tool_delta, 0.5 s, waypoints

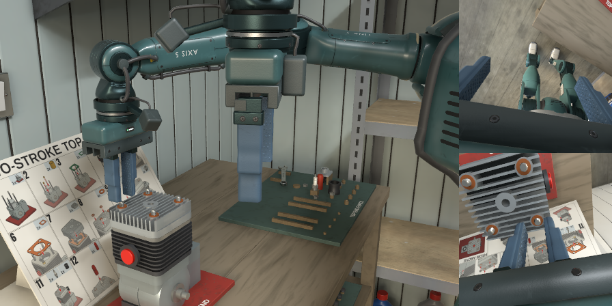R -176 287 728, -1 100 0, -51 -1 -86, 23. L 28 158 465, 0 100 0, 17 0 99, 110. Base. Camera 516, 0 29 96, 100 0 0

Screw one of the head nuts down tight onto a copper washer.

R509302471501499532500 L500500500 B500500500
